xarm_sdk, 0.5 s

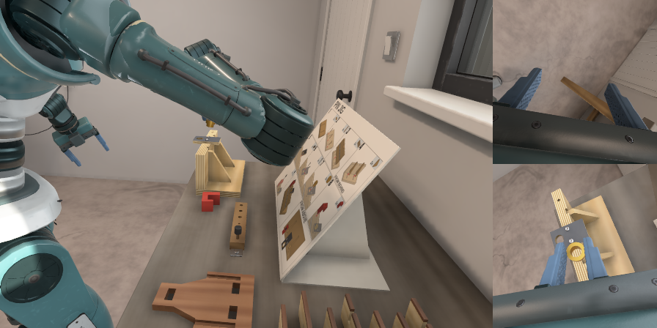R 441 -97 1043, 53 39 -75, 47 -88 -12, 25. L 299 316 861, 49 9 -87, 83 -36 43, 88. Base. Camera -146 -682 1240, 73 57 -37, 63 -78 5
right.set_servo_cartesian([441.3, -97.0, 1043.0, -170.9, -40.2, 22.1])
right.set_gripper_position(189)
left.set_servo_cartesian([298.7, 315.9, 861.3, 153.6, -14.6, 73.9])
left.set_gripper_position(683)
base.move(0.0, 0.0, 0.0)

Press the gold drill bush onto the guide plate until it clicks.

right.set_servo_cartesian([455.9, -32.5, 1004.2, -179.6, -45.3, 35.2])
right.set_gripper_position(0)
left.set_servo_cartesian([298.7, 315.9, 861.2, 153.6, -14.5, 73.9])
